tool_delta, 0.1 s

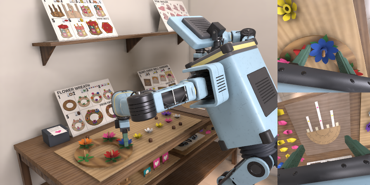R 429 315 1733, 0 100 0, -69 0 -72, 110. L -103 545 1118, 0 100 0, 14 0 -99, 68. Base. Camera 600, -2 26 97, 100 6 0

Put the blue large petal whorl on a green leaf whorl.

L500500500500499500514 B500500500
